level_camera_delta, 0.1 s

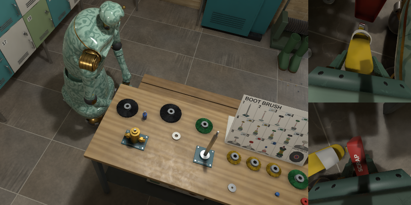R -215 1838 1127, 2 100 2, -22 2 -97, 34. L -166 1837 1352, -11 87 -48, -98 0 21, 73. Base. Camera 1994, 5 82 58, 100 -6 0

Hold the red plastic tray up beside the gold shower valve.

R500519501500500500491 L500505499500500500492 B500500500
